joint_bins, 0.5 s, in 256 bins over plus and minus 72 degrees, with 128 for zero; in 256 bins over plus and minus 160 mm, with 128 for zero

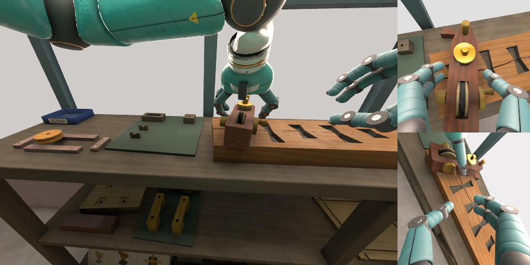R joints 47 24 -15 116 50 -86 37, 505 -25 154, 42 62 -66, 83 3 56, 37, tips 0 -28 145, 12 26 146, -12 26 146. L joints 76 50 -64 117 -141 93 1, 529 141 101, 60 12 -79, 21 -98 1, 73, tips 0 46 146, 12 -44 147, -12 -44 147. Torso joints 467. Base. Head 33 28. Camera 184 50 224, 74 48 -47, 54 -84 0

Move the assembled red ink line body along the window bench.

128 128 128 128 128 128 128 77 128 128 128 128 128 128 128 128 128 127 127 127 124 126 124 126 144 128 126 128 128 130 128 128 130 128 128 128 128 128 128 128
